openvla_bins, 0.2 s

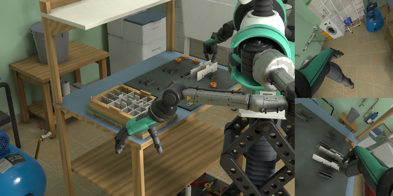R 321 -200 2373, 3 89 46, -68 -32 66, 6, tips 15 32 125, 16 62 126, 6 44 74, -10 40 66, -21 39 59. L -21 147 1361, 3 88 47, 98 8 -20, 96, tips 15 12 123, 21 -106 124, 4 -106 125, -13 -107 122, -28 -104 102. Base. Camera 1833, -3 -88 -47

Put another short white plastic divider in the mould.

128 135 131 129 128 127 16 128 128 128 128 128 128 128 128 128 128 128 128 128 128 128 128 128 128 128 128 128 255 128 128 128 128 128 128 128 128 128 128 128 128 128 128 128 128 128 128
